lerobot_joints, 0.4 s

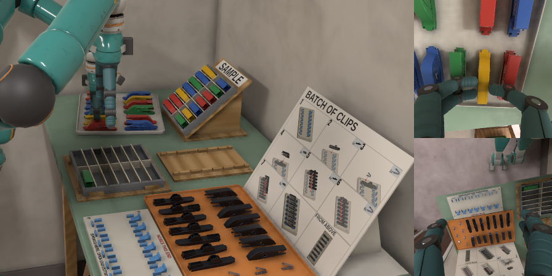R joints 130 88 -62 114 124 -112 -26, 382 -255 1112, 0 0 -100, 0 100 0, 126, tips 0 -75 146, 12 74 147, -12 74 147. L joints 109 109 -99 123 -85 68 -57, 388 403 827, 0 0 -100, -6 -100 0, 16, tips 0 17 130, 12 -16 131, -12 -17 131. Torso joints 389. Base. Camera 313 -1398 1545, 21 89 -40, 98 -20 5
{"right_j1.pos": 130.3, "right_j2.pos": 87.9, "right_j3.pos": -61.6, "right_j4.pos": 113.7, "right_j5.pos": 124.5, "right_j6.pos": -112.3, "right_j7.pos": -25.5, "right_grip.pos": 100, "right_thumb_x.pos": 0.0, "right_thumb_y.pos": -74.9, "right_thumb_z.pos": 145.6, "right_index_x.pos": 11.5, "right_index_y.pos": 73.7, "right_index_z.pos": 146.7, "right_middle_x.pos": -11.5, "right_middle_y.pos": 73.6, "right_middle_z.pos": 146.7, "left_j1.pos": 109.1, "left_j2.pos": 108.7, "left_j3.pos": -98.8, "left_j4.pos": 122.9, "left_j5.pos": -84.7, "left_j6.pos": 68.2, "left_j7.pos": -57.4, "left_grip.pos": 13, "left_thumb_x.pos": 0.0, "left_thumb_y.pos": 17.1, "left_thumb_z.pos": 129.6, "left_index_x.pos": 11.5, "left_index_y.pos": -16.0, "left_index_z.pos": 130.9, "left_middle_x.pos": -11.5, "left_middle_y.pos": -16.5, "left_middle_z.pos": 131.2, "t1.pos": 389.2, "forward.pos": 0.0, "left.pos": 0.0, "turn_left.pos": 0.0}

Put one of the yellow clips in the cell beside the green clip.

{"right_j1.pos": 130.3, "right_j2.pos": 87.9, "right_j3.pos": -61.6, "right_j4.pos": 113.7, "right_j5.pos": 124.5, "right_j6.pos": -112.3, "right_j7.pos": -25.5, "right_grip.pos": 100, "right_thumb_x.pos": 0.0, "right_thumb_y.pos": -74.9, "right_thumb_z.pos": 145.6, "right_index_x.pos": 11.5, "right_index_y.pos": 73.6, "right_index_z.pos": 146.8, "right_middle_x.pos": -11.5, "right_middle_y.pos": 73.6, "right_middle_z.pos": 146.8, "left_j1.pos": 109.3, "left_j2.pos": 108.8, "left_j3.pos": -98.5, "left_j4.pos": 123.0, "left_j5.pos": -84.4, "left_j6.pos": 68.7, "left_j7.pos": -57.5, "left_grip.pos": 0, "left_thumb_x.pos": 0.0, "left_thumb_y.pos": 13.7, "left_thumb_z.pos": 128.0, "left_index_x.pos": 11.5, "left_index_y.pos": -11.8, "left_index_z.pos": 129.3, "left_middle_x.pos": -11.5, "left_middle_y.pos": -11.5, "left_middle_z.pos": 129.7, "t1.pos": 389.1, "forward.pos": 0.0, "left.pos": 0.0, "turn_left.pos": 0.0}
